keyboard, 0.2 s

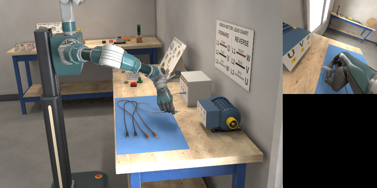R 140 612 1437, 32 95 -3, -6 -1 -100, 1, tips 19 34 106, 19 57 108, 6 45 63, -10 43 56, -22 42 51. Base. Camera 1502, -1 33 94, 100 4 0

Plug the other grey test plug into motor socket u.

> d7 f1 w1 q5 x1
